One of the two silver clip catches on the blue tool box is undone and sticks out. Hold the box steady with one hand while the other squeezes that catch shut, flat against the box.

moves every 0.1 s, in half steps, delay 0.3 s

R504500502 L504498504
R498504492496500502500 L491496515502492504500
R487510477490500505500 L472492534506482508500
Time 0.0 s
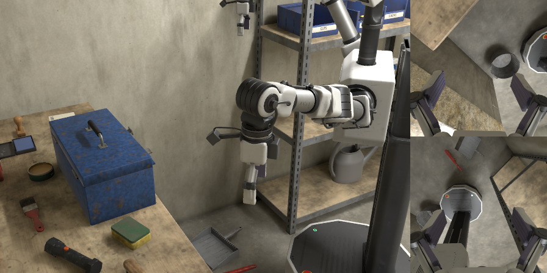C528 R537634743500600500530500595096e612575719 L524644460500600500530500595096e576617513

R474518459484502509500 L453488553511472511500
R463524446479504511500 L444486565513466511500
R458526438475504513500 L440484570515464511500
R458526436473504514500 L440486572517462511500
R456526436473504514500 L442486569519462513500
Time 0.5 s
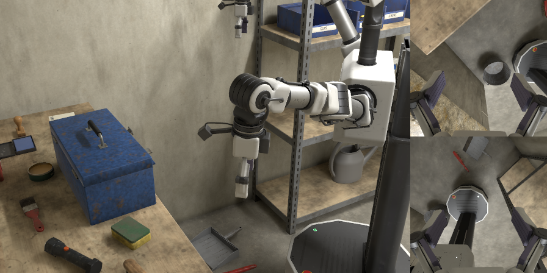C528 R532637735495599491531510594096e610576717 L515642468494600505514496599096e574615515

R456524436473504514500 L442488569521462513500
R456522438473504514500 L444488567521462511500
R454522439471504516493 L442490569519462511492
R455522441471504516500 L440490570519462511500
R457524442471504514486 L440490568519462511485
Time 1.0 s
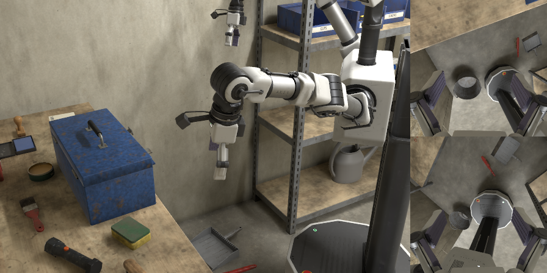C528 R521644719485594470532533589096e604579714 L500640485482597516483481597096e571612519

R457522442473504514500 L440490566517462511500
R457522444473504514493 L440494566515462513492
R457522442473504516500 L438494566515462513500
R459524442471504514493 L438492568515462515492
R459522444471504514500 L438494568515462515500
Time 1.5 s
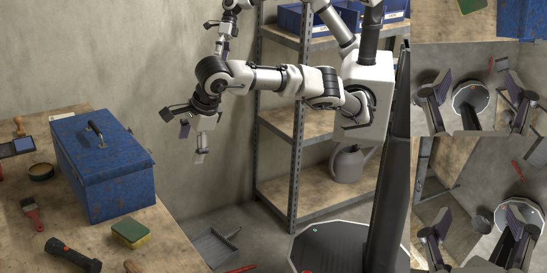C528 R509650704474583451530556577075e597584711 L484638501469593520455467583073e570608522

R459522448473504514493 L440496570513462515492
R457520446473504514500 L440496570513462515500
R457520448473504514493 L442496569513462517493
R457520446471504514500 L444498569513462517500
R457520448471504514493 L446500569513462517492
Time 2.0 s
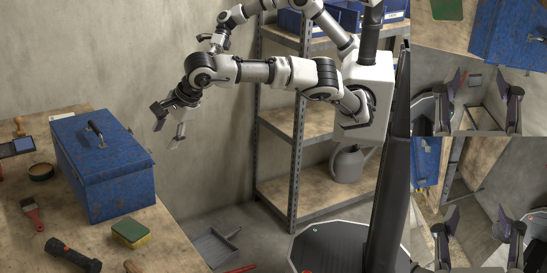C528 R498656690464566434525575562061e589591708 L468638517453586517436453561057e569604527

R457518450473504514500 L448500567515462515500
R455518450473504514494 L448500565515462515492
R455518450473504514500 L449502561513462515500
R455518452473504514500 L449502559513462515500
R455516454473506516500 L449502559515462515500
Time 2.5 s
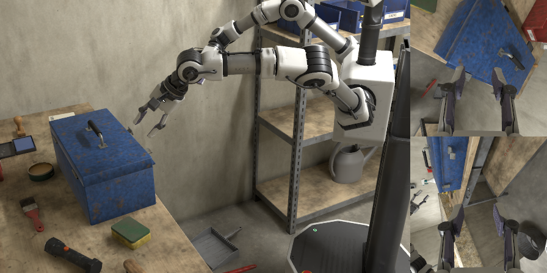C528 R487660678457548424519588544043e582599705 L454639532440579509427440534039e567600533

R455516454471506516500 L447502557515462515500
R457516454473504516500 L447504555513464515500
R457516456473504514500 L445506555513464515500
R462514458475506513500 L443506559515464515500
R468512464475506513500 L445506561515466515500
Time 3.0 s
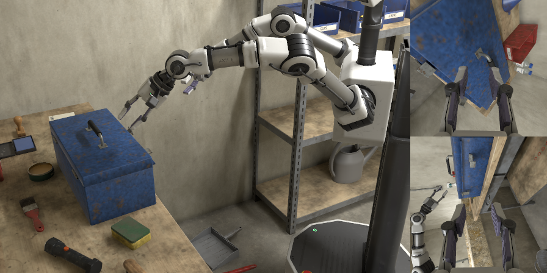C528 R474666665450522417509597520040e571615701 L439640547429571495429429500034e557596549

R476510471479504511500 L449506561513468517500
R485508479484504509500 L455508559513472515500
R493502488490504505500 L471506546509482512500
L487502525504492508500
hold
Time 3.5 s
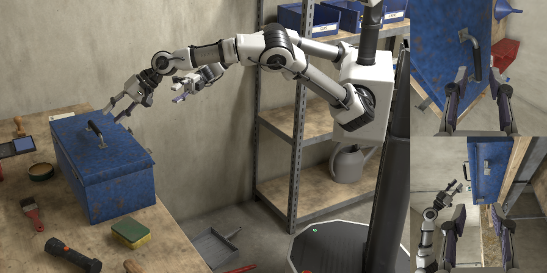C528 R466669657446502416501600502040e565629698 L425643561425563482442423473034e546600568

hold
hold
hold
hold
R504498504 L506496502
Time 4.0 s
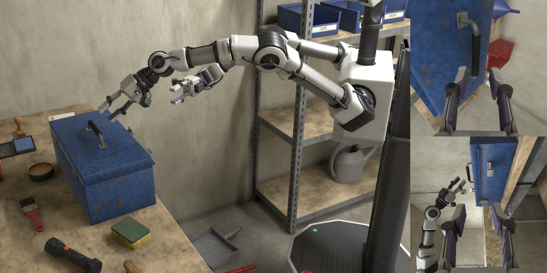C528 R466669656445500417500600500040e565630698 L423643564423561481446422469034e544601571

L508496502
L508496502
hold
hold
R504498502 L478524493
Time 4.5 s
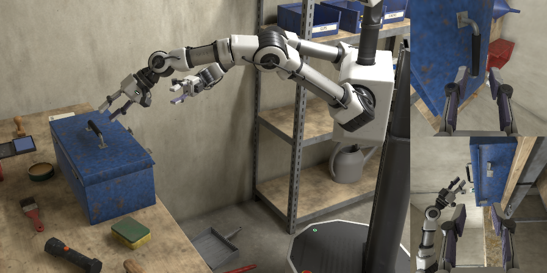C528 R466669656445500417500600500040e565630698 L424643564423561481445422469034e544600570

L453548487500498500500
L445556485
L457540488
L478520493
L494508498
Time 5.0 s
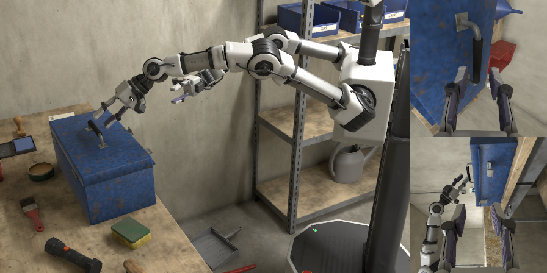C528 R466669656444500417500600500040e565630698 L416651562424562480445423469034e537611573

hold
L504500502500500500500
hold
L504498502500500500466
L506498502
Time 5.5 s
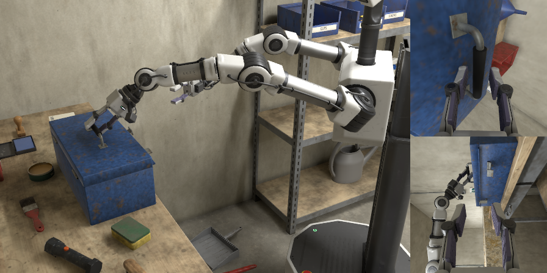C528 R466669656445500417500600500040e565629698 L412654561424562480445422469034e533617574

hold
hold
hold
hold
L516494507500510500500
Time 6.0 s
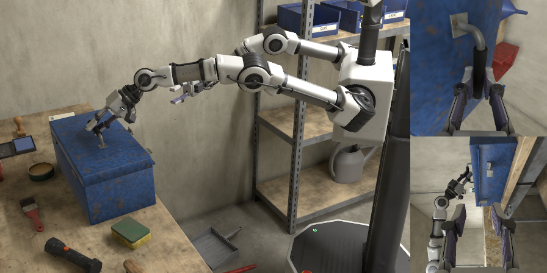C528 R466669656445500417500600500040e565630698 L412655561424562480445423469015e533617574

L529490514500520500500
L543490524500532500500
L556490527498540500500
L558490529496544500500
L556490527496546500500
L552490529496544500500
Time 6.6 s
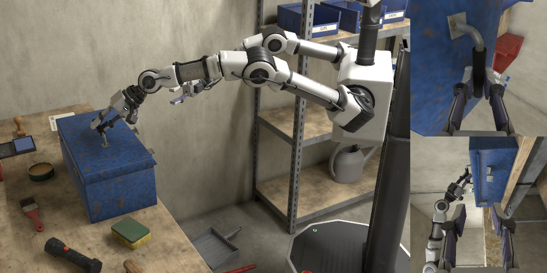C528 R466670656445500417500600500040e565629698 L417655564422562494441423477015e539608568

L550490533496544500500
L543492546496544500500
L531492560496542500500
L512492569496532500500
L494492570494522500500
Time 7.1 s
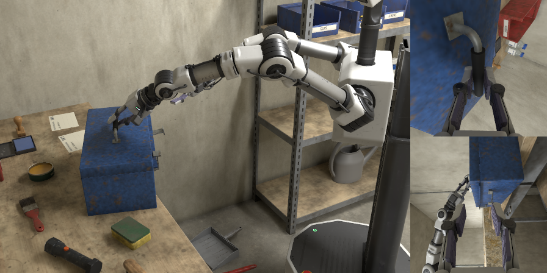C528 R466669656445500417500600500040e565629698 L428654572424561522437422498016e547602557

L484492567494514500500
L482492565496512500500
L480492563496508500500
L475492562
L473492562
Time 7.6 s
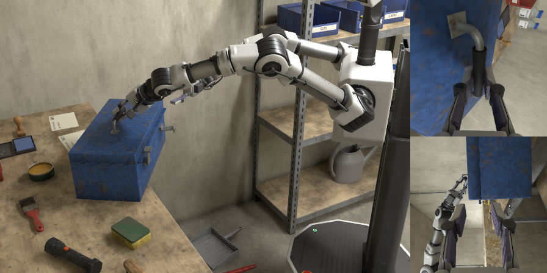C528 R466670656444500417500600500040e565630698 L426654588429562535438423510015e543604566

L472492564
L471492562
L475494558
L486498539
L497500516
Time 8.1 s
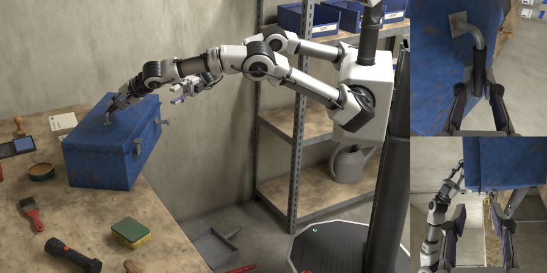C528 R466669656444500417500600500040e565629698 L419654601430562536437423511015e537609577

R506496500 L504502504
hold
hold
R467504484498502502500
R436506466498504502500
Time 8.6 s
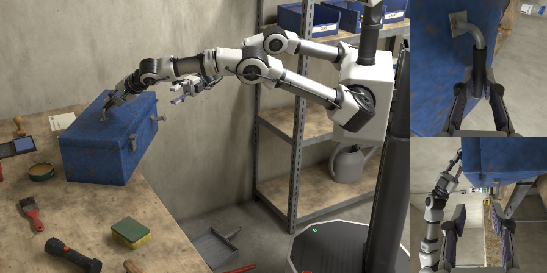C528 R466669656445500417500600500040e565629698 L415654607429562535438422511015e533615584

R434508460
R454500471500504500493
R477498483
R492496492
hold
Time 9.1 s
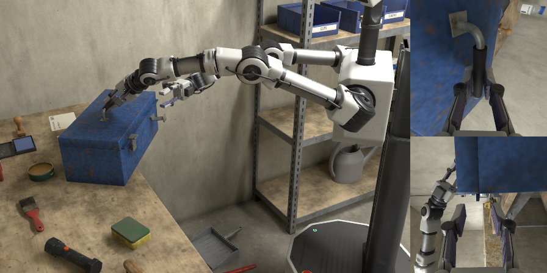C528 R454671649444500417500600500036e561648698 L415654607429562535438422511015e533615584

hold
hold
R506498504500500500466
hold
hold
hold
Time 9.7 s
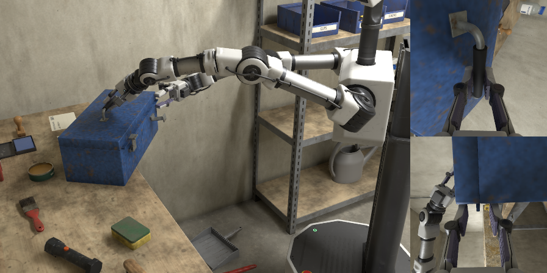C528 R452670648443500418500600500033e561654698 L415654607429562535438422511015e533615584

hold
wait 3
L506498502498502500519
L508494500498502500523
L518486495
L529476486500500500525
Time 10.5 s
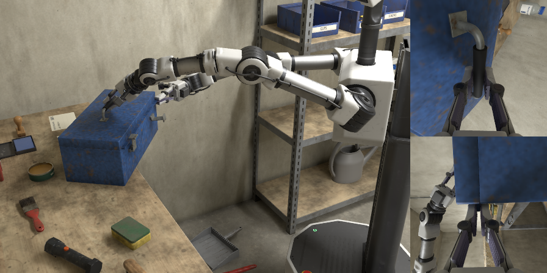C528 R452670648443500418500600500004e561655698 L415654607429561535438422511015e533615584

L549458477
L565444476500502500540
L576452498504508502536
L582472527508516504500
L593494549514522505500
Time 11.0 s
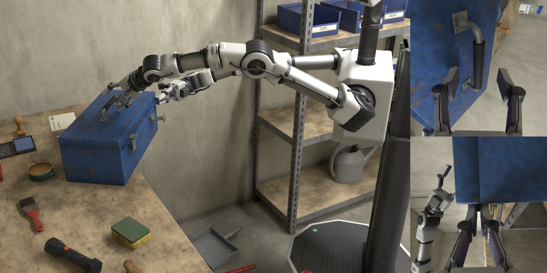C528 R452670648443500418500600500004e561655698 L422648604429561535439422512063e541603578

L603506558516526507500
L604518562519526513500
L598526565521524517500
R508498502 L581536555517514517500
L567546548509506516500
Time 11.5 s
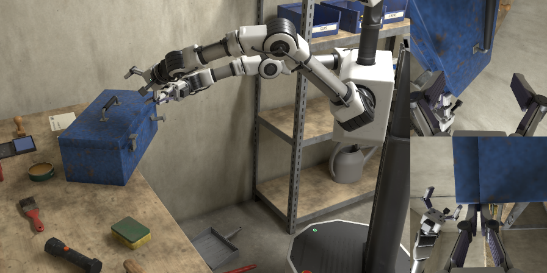C528 R452670648443500418500600500004e561655698 L443644613433553551445417513096e556589569

L559558545503500514500
L548576541501498514500
L536588536503500516500
L517588525505504518500
L505572518509504518500
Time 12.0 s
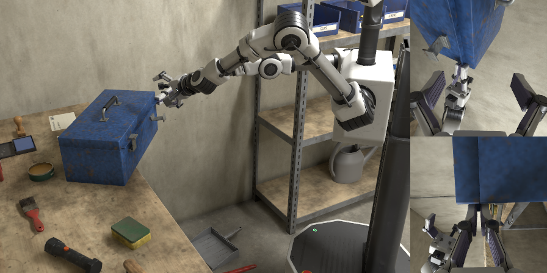C528 R452670648443500418500600500004e561656698 L461655625430538561458410509096e558587571

L503542510
L502514506502502504500
hold
hold
hold
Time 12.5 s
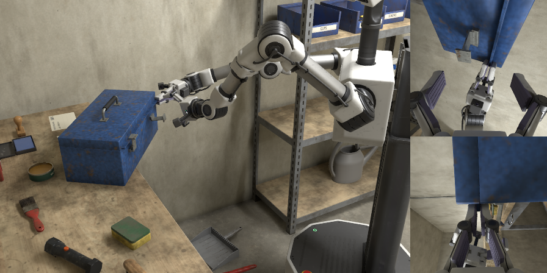C528 R452670648443500418500600500005e561655698 L464672630427527563469405505096e548595576

hold
L476506505500498502500
L451512511
L441510513500498500500
L451498511500498496500
L468482506497498486500
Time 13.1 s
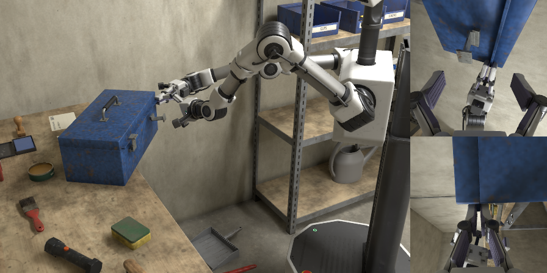C528 R452670648443500418500600500005e561655698 L461673631427527563470405505096e545598578

L482468503497498478500
L490462503494498472500
L490468503494498468494
L488474503492498466500
L484478503492498466489
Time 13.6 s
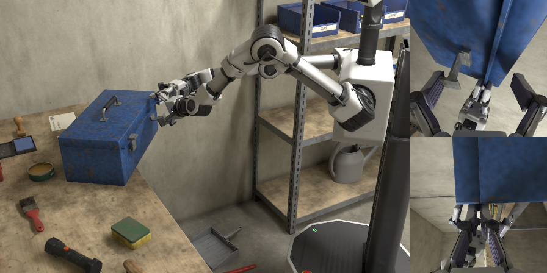C528 R452670648443500418500600500004e561655698 L451671633430535562460409506096e546597582

L484482503492498466500
L484488501492498466493
L488492501492498468500
L490498499494496472491
L498504498495496478500
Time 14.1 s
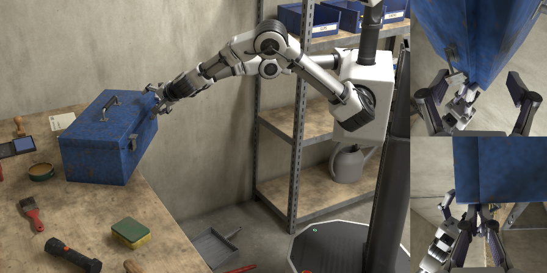C528 R452670648443500418500600500004e561655698 L447665633443557559436424511082e546596585

L502506498497498488482
hold
hold
hold
L500504502500498496490
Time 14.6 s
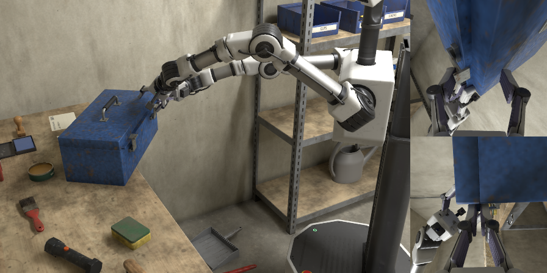C528 R452670648443500418500600500005e561656698 L445665633453569555423438513064e544599588

L498502502500498496490
L496502502502500496490
hold
L496502502
hold
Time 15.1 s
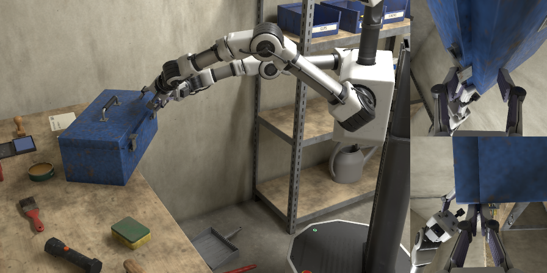C528 R452670648443500418500600500005e561656698 L446665633453569555423437513059e544599588

hold
L502496502500500498526
L510488499500500500537
L522468499
L530446494500498502510
L511428483494492508500
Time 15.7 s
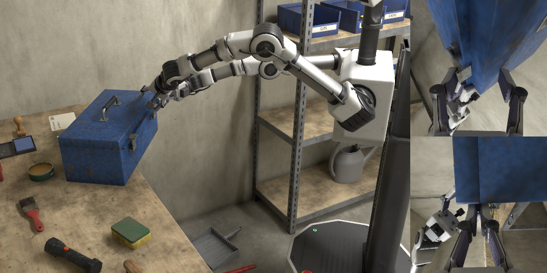C528 R452670648443500418500600500005e561655698 L446664633453569555424437513080e544598587

L486420467489486517474
L457430442485484523500
L439448421485484523470
L429472412489486519500
L429486412491488515475
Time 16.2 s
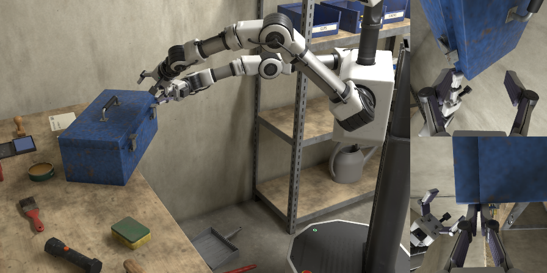C528 R452670648443500418500600500005e561655698 L444648626442567547429430512070e551591584

L433496416491488513500
L442500425493490512500
L465500454494494508500
L487500481
hold
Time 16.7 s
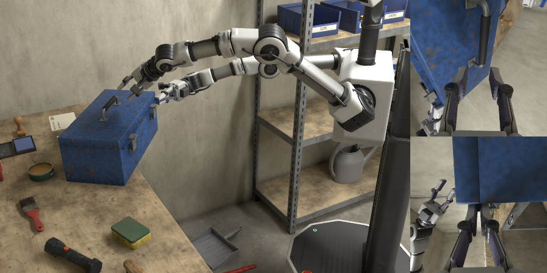C528 R452670648443500418500600500004e561655698 L427644605430562536437423511034e544599577

hold
hold
hold
L479520515500498500500
L455540527
L450548529
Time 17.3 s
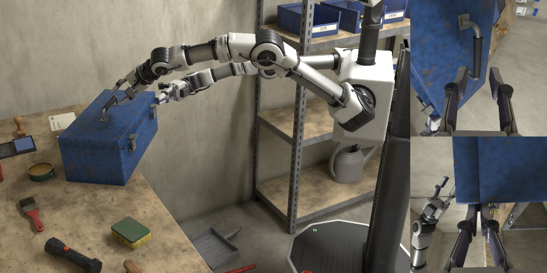C528 R452670648443500418500600500005e561655698 L425645602429562534438422511034e543601577

L461538522
L479522513
L490512509
hold
hold
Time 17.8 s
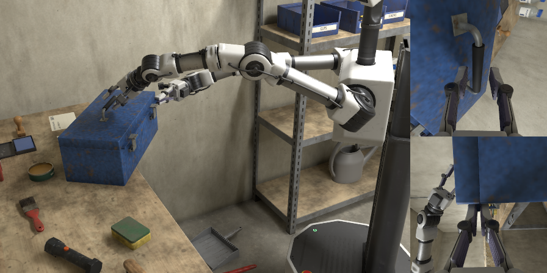C528 R452670648443500418500600500005e561655698 L416653607429562533437423511034e533615584

L504498500
L504498500500500502466
hold
L504498502
hold
